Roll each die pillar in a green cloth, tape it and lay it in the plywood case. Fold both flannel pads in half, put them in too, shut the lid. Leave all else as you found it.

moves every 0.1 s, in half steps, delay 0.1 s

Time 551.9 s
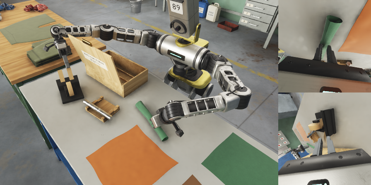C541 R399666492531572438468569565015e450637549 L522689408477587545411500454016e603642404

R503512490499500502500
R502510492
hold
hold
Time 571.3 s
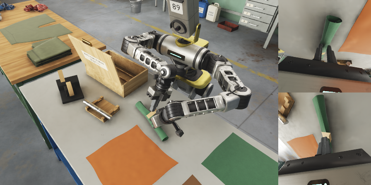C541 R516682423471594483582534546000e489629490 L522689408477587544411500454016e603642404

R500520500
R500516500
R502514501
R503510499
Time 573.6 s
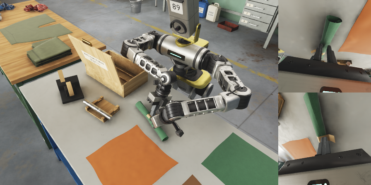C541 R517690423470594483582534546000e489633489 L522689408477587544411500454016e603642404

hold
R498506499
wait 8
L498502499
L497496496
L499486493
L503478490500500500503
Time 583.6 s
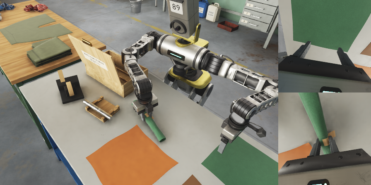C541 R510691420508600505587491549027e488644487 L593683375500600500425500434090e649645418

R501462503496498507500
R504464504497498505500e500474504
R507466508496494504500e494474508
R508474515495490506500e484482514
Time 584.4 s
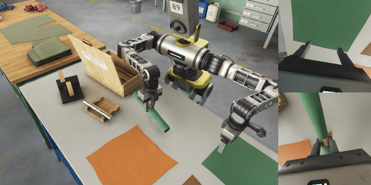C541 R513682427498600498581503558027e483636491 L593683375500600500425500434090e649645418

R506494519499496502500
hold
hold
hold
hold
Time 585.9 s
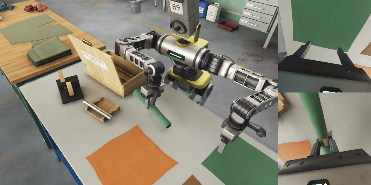C541 R514682431488599491578515561027e479633495 L593683375500600500425500434090e649645418

R488492496479498525500
R488492496480498523500
R487492498479498525500
R489494499479496525500
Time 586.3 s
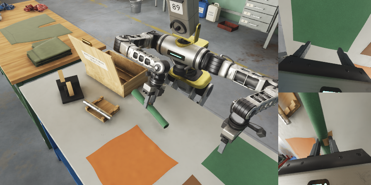C541 R511681430470592475572538558027e478630496 L593683375500600500425500434090e649645418

R492494498479496525500e507478504
R492492498479498525500e511478501
R495492497479498525500e513482497
R495494497479498525500e513486495
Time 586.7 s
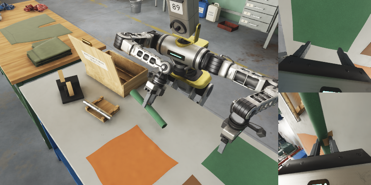C541 R509681430454580461561560551027e479626497 L593683375500600500425500434090e649644418

R495494497479498525500
R496492498480498523500
R498496499481498520500
R500504500487498513500
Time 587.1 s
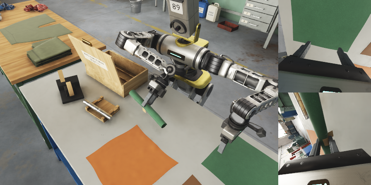C541 R507680429442564449548577542027e483624496 L593683375500600500425500434090e649644418

R501512503
R504518504500500500500
R506518505
R509516509501500498500
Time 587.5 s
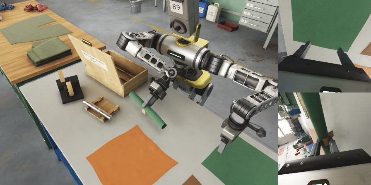C541 R508683429439558445543582538027e484625494 L593683375500600500425500434090e649644418

R512512512504500497500
R513510513505500494500
R516508512507500490500
R516510512512500484500
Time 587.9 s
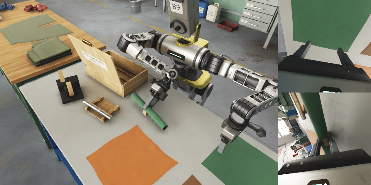C541 R510687431441561447545579541027e484627493 L593683375500600500425500434090e649644418

R514510512517500479500
R511506510516500481500e488504507
R508502506511500487500e493500505
R504498504504500493500e496502503
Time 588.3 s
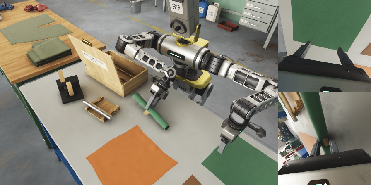C541 R513690433450574455555567549027e481629494 L593683375500600500425500434090e649644418

Re499500502
R502496501
hold
R502496501500500500500
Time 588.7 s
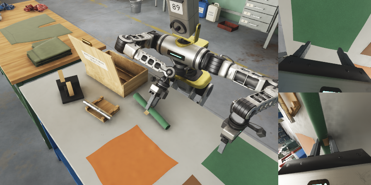C541 R513690434452576457557564551027e481629495 L593683375500600500425500434090e649645418

R502498501504500497500
R502500501506500492500
R503500504511500487500
R504502504514500485500
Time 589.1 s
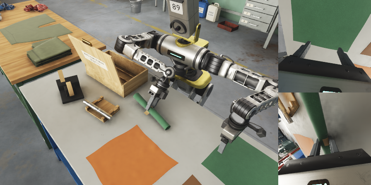C541 R513691434455580460560560553027e480630495 L593683375500600500425500434090e649645418

R504502504515500483500
R504504504516500481500
R504504504518500482500
R504504504518500482500
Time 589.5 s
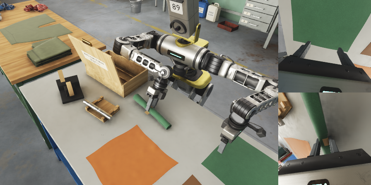C541 R514692435467590470567544559027e477633496 L593683375500600500425500434090e649645418

R503504504515500483500
R503504504515500483500
R504504502515500483500
R502502501514500485500
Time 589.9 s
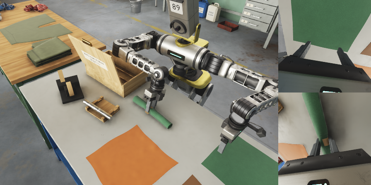C541 R515694435480596482572527563027e476636497 L593683375500600500425500434090e649645418

R502504501512500490500
R502504501508498493500e501504498
R502504501505498494500
R499506502506500492500
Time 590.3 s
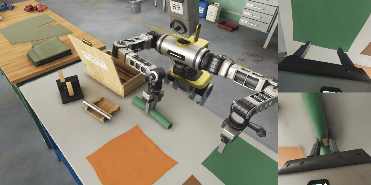C541 R515694435487599489574517565027e475638496 L593683375500600500425500434090e649644418

R499506502509500491500
R502506501511500492500
R502506501511500492500
R500506500510500489500
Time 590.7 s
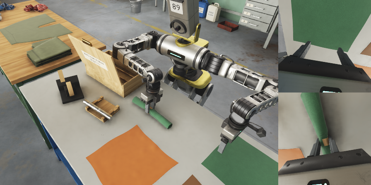C541 R515694435493600494575509566027e475640496 L593683375500600500425500434090e649644418

R500506500510500489500
R500506500510500489500
R500506500510500489500
R500506500510500489500
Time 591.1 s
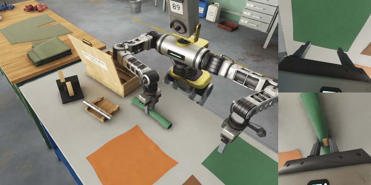C541 R514694435501600500575499566027e475642495 L593683375500600500425500434090e649644418

R500506500510500489500
R500506500510500489500
R500504500512498490500
R502504501511500492500
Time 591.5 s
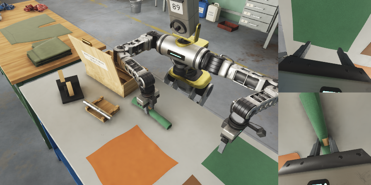C541 R514694435510599508574487566027e476644495 L593683375500600500425500434090e649644418

R502504501508500493500
R500504500505500494500
hold
hold
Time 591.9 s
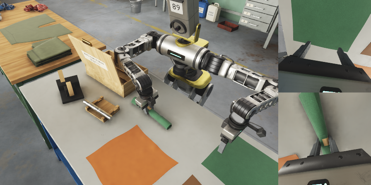C541 R514694435515598513573480565027e477645493 L593683375500600500425500434090e649644418

R500496500
hold
hold
hold
R500496500
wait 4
R500498500
R501504503500500500509
hold
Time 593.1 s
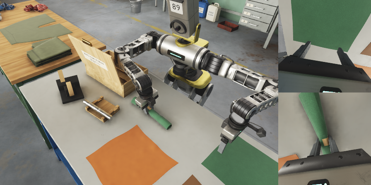C541 R514694435515598513573480565027e478646493 L593683375500600500425500434090e649644418

R502502501500500500510
R500504500503500499500
R500500500502500501500
R500492500498500504500
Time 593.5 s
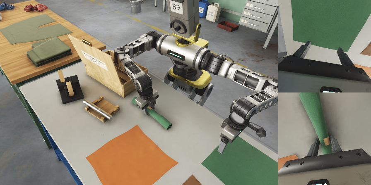C541 R514694435515598514573480565038e478646493 L593683375500600500425500434090e649644418

R502482496495500506500
R504478497492500507500
R504478500491500509497
R505480503493500510500
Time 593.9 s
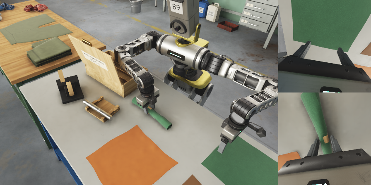C541 R515692434512599511574484565038e478644493 L593683375500600500425500434090e649644418

R509482504493500510500
R510486507491500509496
R507490508491500509487
R508494506495500506500
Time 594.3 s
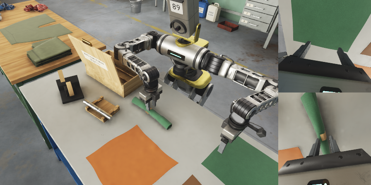C541 R516688435504600504575494566031e477640494 L593683375500600500425500434090e649644418

R508496506498500504496
R506498505499500502500
R504498504
hold
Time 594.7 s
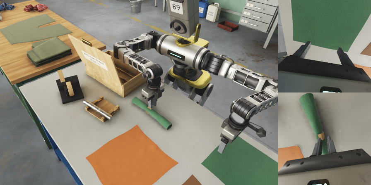C541 R518687437500600501575499566018e477639495 L593683375500600500425500434090e649644418

R502500501500500500500
hold
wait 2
R501502503
R500502504
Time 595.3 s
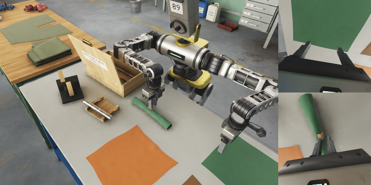C541 R518686437500600501575499566018e477638495 L593683375500600500425500434090e649644418

R501504507497500501500
R501506507
R500508504
R501508503
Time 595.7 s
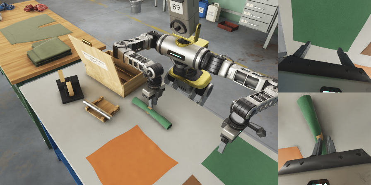C541 R519687439500600500575500566018e476639496 L593683375500600500425500434090e649644418

R502508501
R500506500
R500506500
R500504500
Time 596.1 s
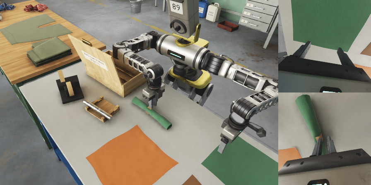C541 R519689439500600500575500566018e475640496 L593683375500600500425500434090e649644418

R496502496
R492502494
R491502491
R489502490
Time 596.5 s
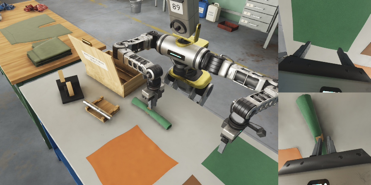C541 R518689438500600500575500566018e475640496 L593683375500600500425500434090e649644418

R489502490
R490502493
R490502493
R491502491
